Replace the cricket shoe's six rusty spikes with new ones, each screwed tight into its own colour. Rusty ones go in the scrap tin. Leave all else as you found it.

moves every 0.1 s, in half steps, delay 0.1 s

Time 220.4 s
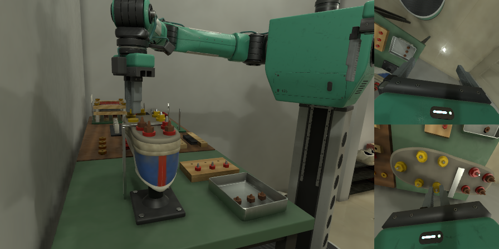C510 R470524391500600500568500427015e477466485 L587499355500600500570500429110e677447330

R501506503
R501502503500508500500
R500500504500548500500e502496496
R500500504500590500500
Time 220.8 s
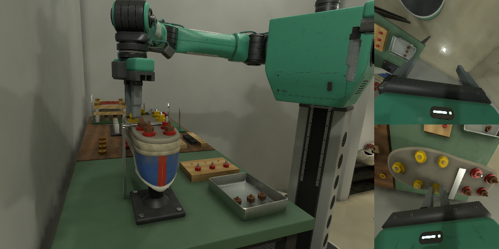C510 R470526391500600500567500425015e476467485 L587499355500600500570500429110e677447330

R500500504500612500500
R500500504498618499500
R500500504499618497500
R500500504499618497500e502496496
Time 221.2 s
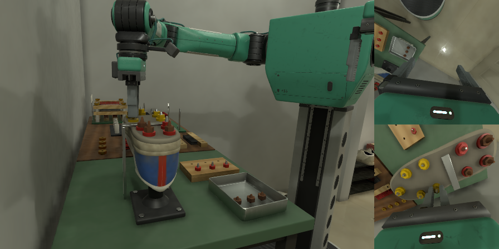C510 R470526390500600500498500400015e477466485 L587499355500600500570500429110e677447330

R501500507500618500500
R501500507500618500500
R501500507501618498500
R501500507501618498500
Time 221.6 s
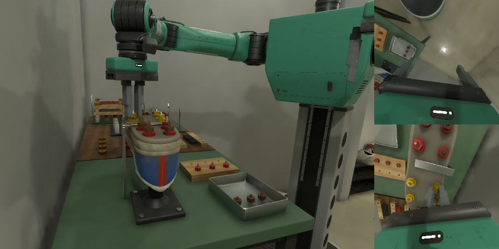C510 R470526390500600500422500437015e477465485 L587499355500600500570500429110e677447330

R503500508501616498500e503492495
R503500508501618498500
R504500506501618498500
R504500506501618498500
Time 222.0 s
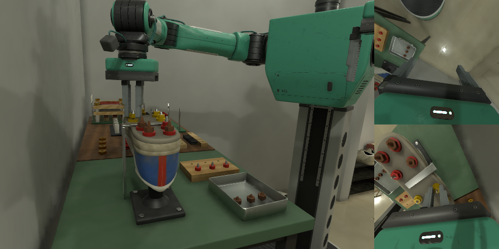C510 R470526390500600500402500519015e477463485 L587499355500600500570500429110e677447330

R504500506499618497500
R504500506499618497500
R504500506501618498500
R505500504501618498500
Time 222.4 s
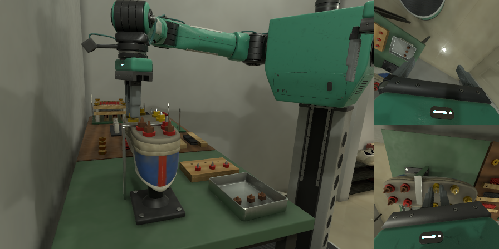C510 R470526390500600499451500587015e477463485 L587499355500600500570500429110e677447330

R505500504499616497500e503494495
R505500504499616497500
R505498504499616497500
R505496504499614497500
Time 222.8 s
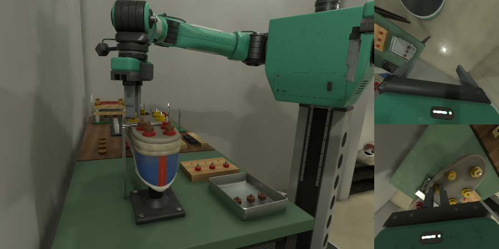C510 R470526391499600500534501594015e477461484 L587499355500600500570500429110e677447330

R505494503499590497500
R504492502499560497500
R504492502499530497500
hold
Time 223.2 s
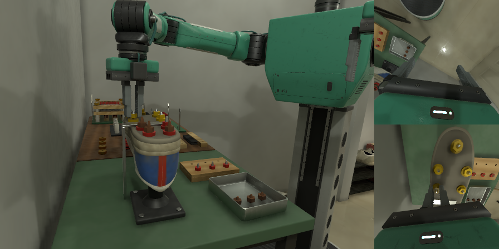C510 R470526391500600500585500553015e477460484 L587499355500600500570500429110e677447330

hold
R504494502500500500510
hold
R503498504
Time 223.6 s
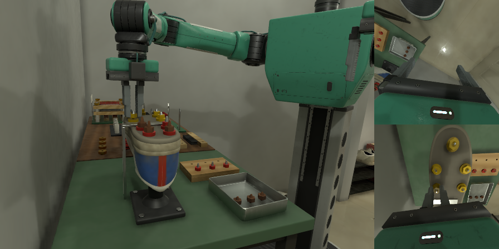C510 R470526391500600500587500549025e477460484 L587499355500600500570500429110e677447330

hold
hold
hold
hold
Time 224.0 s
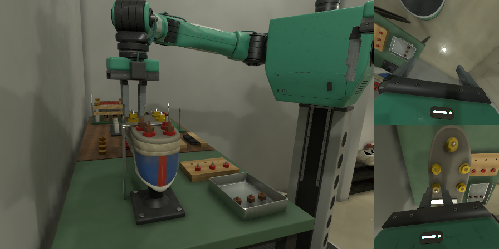C510 R470526391500600500587500549025e477460484 L587499355500600500570500429110e677447330

hold
R501498503500450500500
R501498503500400500500e502502496
R501498503499382502500
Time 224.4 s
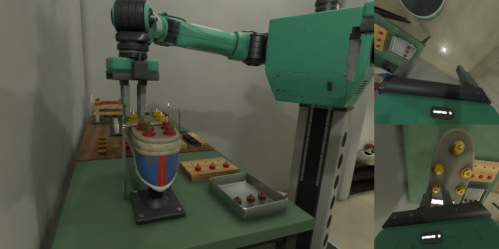C510 R470526391500600500572500569025e477460484 L587499355500600500570500429110e677447330

R501498503499380502500
R501498503501378503500
R499498502501378503500
R501498503500378500500
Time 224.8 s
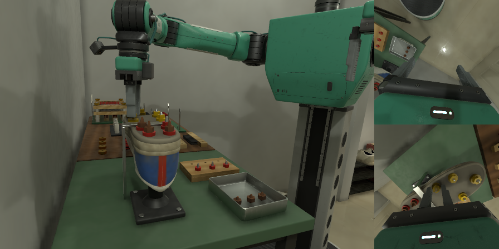C510 R470526391500600500492500600025e477461484 L587499355500600500570500429110e677447330

R501498503500378500500
R501498503499380502500
R501498503499380502500
R501498503500380500500e502502492
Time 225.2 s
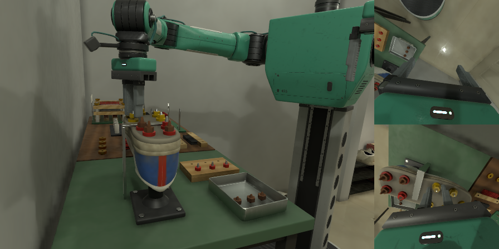C510 R470526391500600500417500556025e477463485 L587499355500600500570500429110e677447330

R501500503502378501500
R501498503499378502500
R501498503499380502500
R501498503500380500500
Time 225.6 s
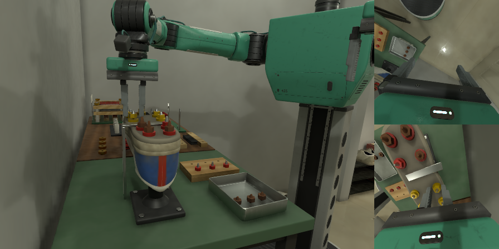C510 R470526391500600500405500470025e477464485 L587499355500600500570500429110e677447330

R501498503502378501500
R501498503499378502500
R501498503499378502500
R501500503500380500500e502504496
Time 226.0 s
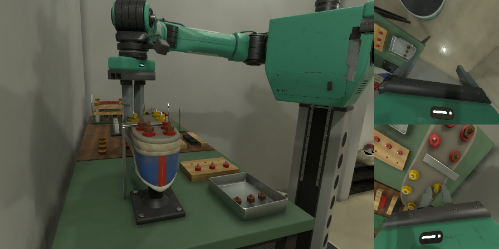C510 R470526391500600500465500406025e477466485 L587499355500600500570500429110e677447330

R501498503502380501500
R501498503501380503500
R501498503500382500500
R501498503500394500500
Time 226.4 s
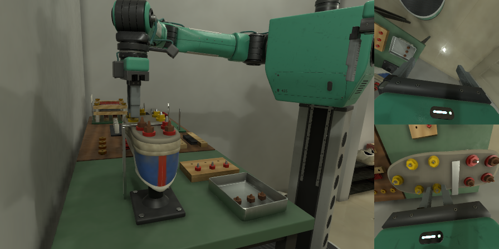C510 R470526391500600500550500414025e476466485 L587499355500600500570500429110e677447330

R501498503500416500500
R501498503500452500500
R501498503500482500475
hold
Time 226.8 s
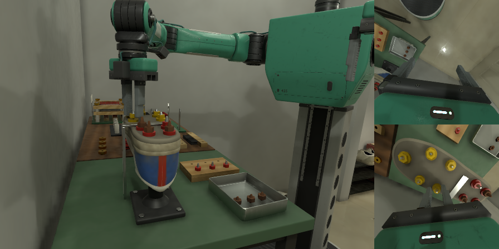C510 R470526391500600500586499449025e476467485 L587499355500600500570500429110e677447330

hold
hold
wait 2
R501498503500550500500e503492495
R501498503500600500500
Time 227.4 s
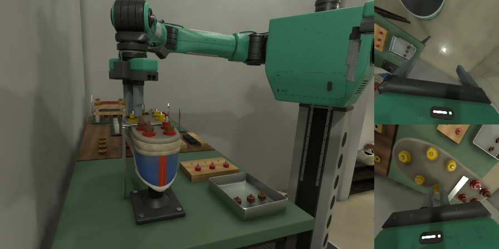C510 R470526391500600500586500450015e476467485 L587499355500600500570500429110e677447330

R499498502500620500500
R499498502500622500500
R498498504500620500500
R498498504498622499500
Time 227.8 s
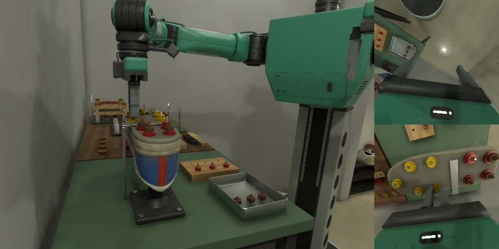C510 R470526391500600500524500403015e477466485 L587499355500600500570500429110e677447330

R498498504498622499500
R499498506498622499500
R499498506498620499500e501494498
R499498506501620498500
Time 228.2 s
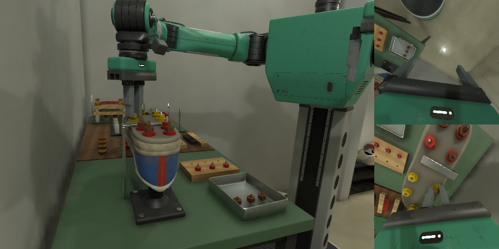C510 R470526390500600500439500421015e477465485 L587499355500600500570500429110e677447330

R501498507501622498500
R501498507501622498500
R501498507501622498500
R503498508501622498500e503494495
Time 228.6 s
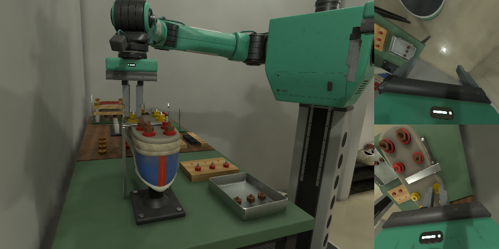C510 R470526390500600500400500498015e477464484 L587499354500600500570500429110e677447330

R503498508499620497500
R503498508499622497500
R506498507501622498500
R506498507502620496500
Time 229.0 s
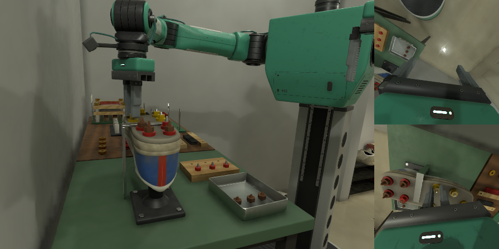C510 R470526390499600499437500577015e477463485 L587499355500600500570500429110e677447330

R506498507500620496500e503494495
R506498505499620497500e503494495
R506498505501622498500e503494493
R505498504499620497500e502496490
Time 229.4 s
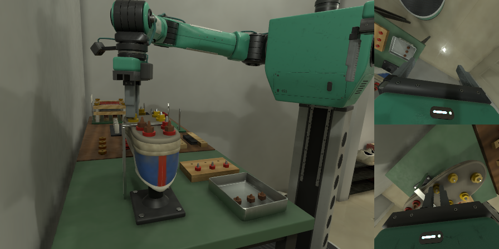C510 R469526391499600499520501598015e477461485 L587499355500600500570500429110e677447330

R505498503499604497500
R505498503499584497510
R505498503499550497500
hold
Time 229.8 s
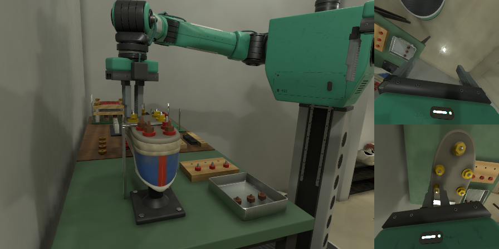C510 R470526391499600500583501556016e477460485 L587499355500600500570500429110e677447330

hold
R499498502500500500500
hold
R502498501
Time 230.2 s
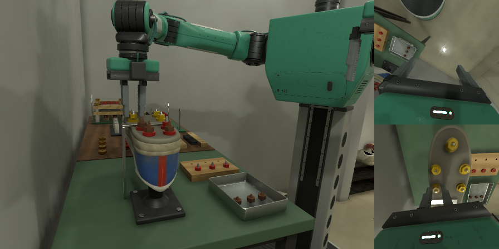C510 R470526391500600500587500549025e477460485 L587499355500600500570500429110e677447330

hold
hold
R501498503500450500500
R501500503500400500500
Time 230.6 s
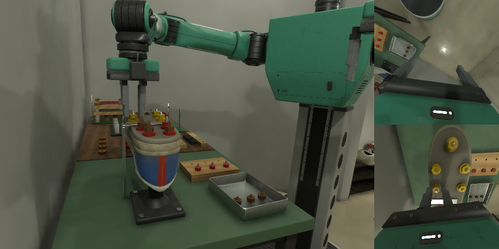C510 R470526391500600500587500549025e477460484 L587499355500600500570500429110e677447330

R501500503500380500500
R501498503499380502500
R501498503499378502500e501506498
R501498503501378503500
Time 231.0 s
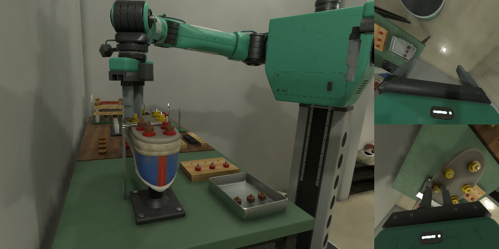C510 R470526391500600500526500597025e477462485 L587499355500600500570500429110e677447330

R501498503501378503500
R501498503500378500500
R501498503500380500500
R501498503499380502500
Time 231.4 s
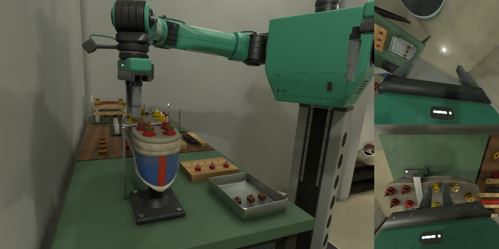C510 R470526391500600500440500580025e477463485 L587499355500600500570500429110e677447330

R501498503499380502500e501502498
R501498503500380500500
R501498503500378500500
R501500503499378502500
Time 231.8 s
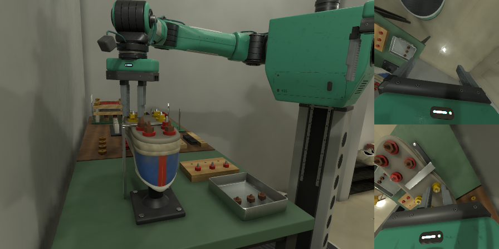C510 R470526391500600500400500504025e477464485 L587499355500600500570500429110e677447330

R501498503499378502500
R501498503502380501500
R501498503502380501500
R501498503499378502500e501502494
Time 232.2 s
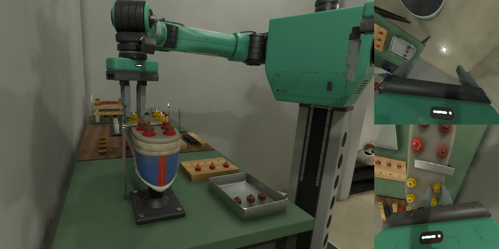C510 R470526391500600500435500424025e477466485 L587499355500600500570500429110e677447330

R501498503499378502500
R501498503500380500500
R501500503502380501500
R499498502500380500500
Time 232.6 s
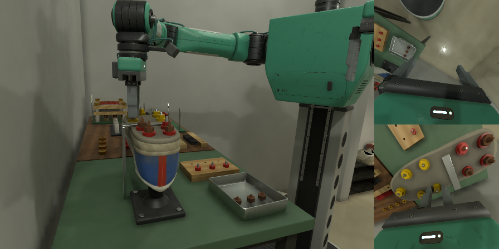C510 R470526391500600500519500402025e476466485 L587499355500600500570500429110e677447330

R502498501500394500500
R501498503499416502500
R501498503499452502500
R501498503500482500475
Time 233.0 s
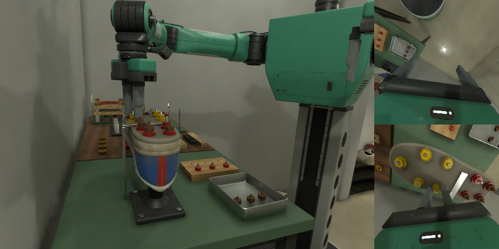C510 R470527391500600500582500443025e476467485 L587499355500600500570500429110e677447330

R501498503
hold
hold
hold
hold
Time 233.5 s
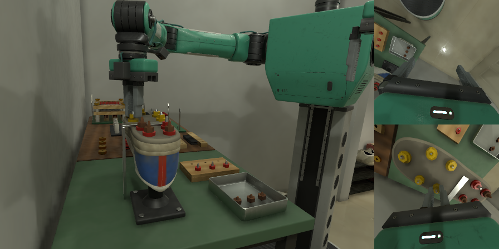C510 R470526391500600500586500449015e476467485 L587499355500600500570500429110e677447330

R501498503500550500500e503492495
R501498503500600500500
R501498503500620500500
R501498503499622497500
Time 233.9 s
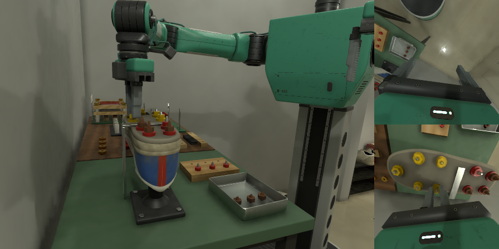C510 R470526391500600500554500416015e476466485 L587499355500600500570500429110e677447330

R498498504499622497500
R498498504498622499500
R500498504500622500500
R500498504500622500500e503492495
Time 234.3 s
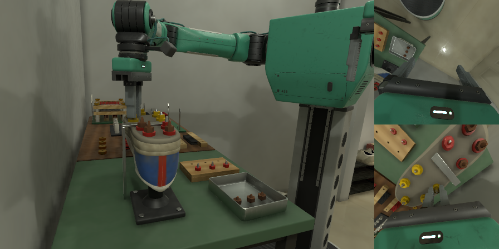C510 R470527390500600500468500405015e477466485 L587499355500600500570500429110e677447330

R499498506500622500500
R499498506498622499500
R501498507498620499500
R501498507501620498500
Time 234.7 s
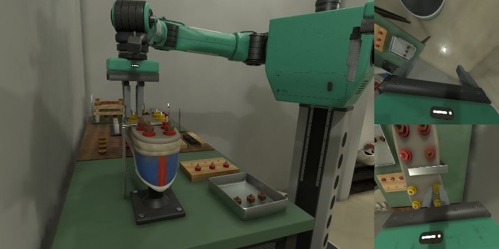C510 R470527390500600499406500466015e477465485 L587499354500600500570500429110e677447330

R501498507501620498500
R503498508501622498500
R503498508501622498500e503492495
R503498508501622498500
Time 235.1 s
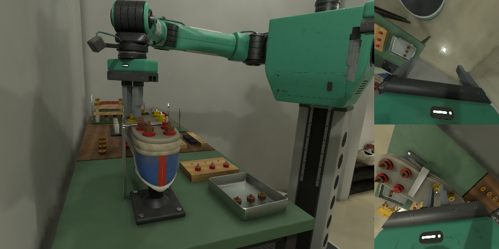C510 R470527390499600500415500553015e477464485 L587499355500600500570500429110e677447330

R506498507499620497500
R506498507499622497500
R506498507499620497500
R506498505499620497500e503496495
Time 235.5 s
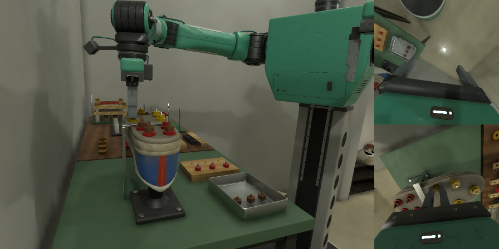C510 R470527390499600499488500599015e477462485 L587499355500600500570500429110e677447330

R505498504500620496500e504490491
R505498504500620496500
R505498503499606497500
R505498503501584498510
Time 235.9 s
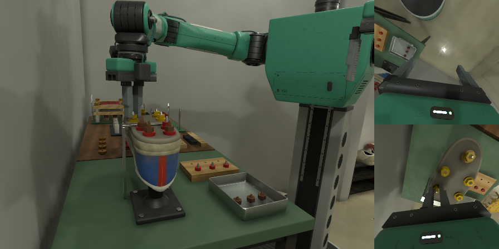C510 R470527391500600500569500573015e477460484 L587499355500600500570500429110e677447330

R505498503501550498500
hold
R501498503498502499500
hold
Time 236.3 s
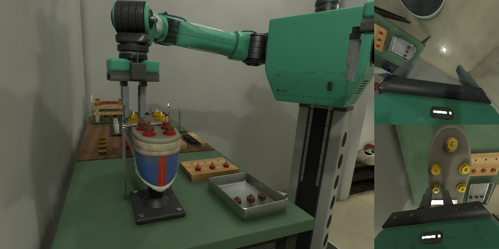C510 R470527391500600500587500548025e477460484 L587499355500600500570500429110e677447330

hold
hold
R502498501500450500500
R502498501499400502500
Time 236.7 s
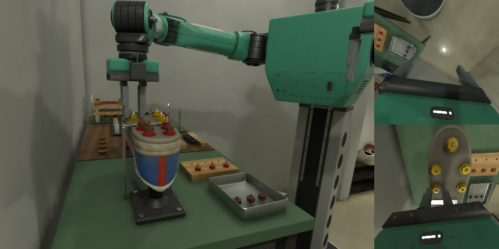C510 R470527391500600500585500552025e477460484 L587499355500600500570500429110e677447330

R501498503499380502500
R501498503501380503500
R501500503501378503500
R501498503500378500500
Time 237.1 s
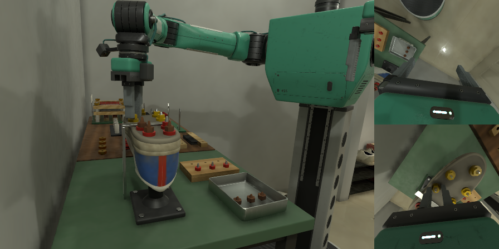C510 R470527391500600500515500599025e477462485 L587499355500600500570500429110e677447330

R501498503500378500500
R501498503499380502500e501504494
R501498503499380502500
R499498502499378502500
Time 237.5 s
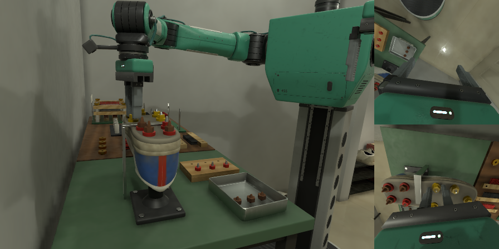C510 R470527391500600500432500573025e477463485 L587499355500600500570500429110e677447330

R501500503502380501500
R501498503502380501500
R501498503500378500500
R501498503500378500500e502502496
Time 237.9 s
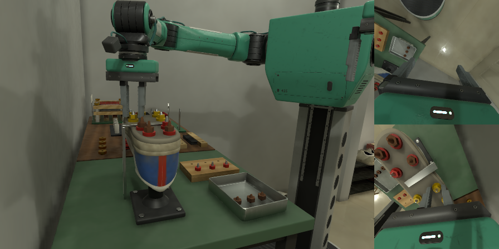C510 R470527391500600500400500493025e477465484 L587499355500600500570500429110e677447330

R501498503499378502500
R502496501499380502500
R501498503500380500500
R501498503500380500500
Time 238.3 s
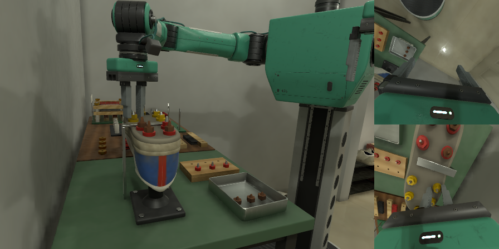C510 R470527391500600500444500417025e477465485 L587499355500600500570500429110e677447330

R501500503500378500500
R501500503499378502500
R501498503499380502500e501502494
R501496503501382503500
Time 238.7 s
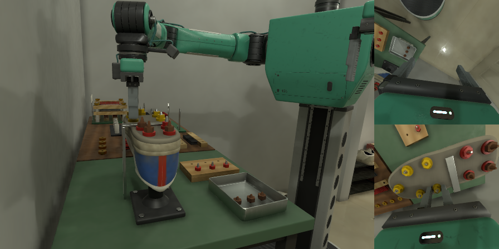C510 R470527391500600499530499404025e476467485 L587499355500600500570500429110e677447330

R501498503502394501500
R501500503500416500500
R500498500500452500500
R501498503500482500475
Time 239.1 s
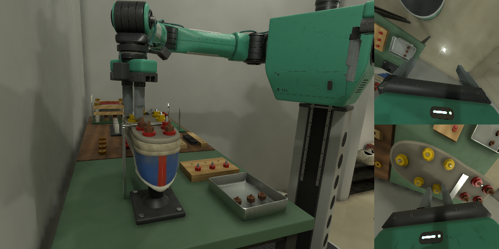C510 R470527391500600500584500446025e476467485 L587499355500600500570500429110e677446330

hold
R501498503
hold
hold
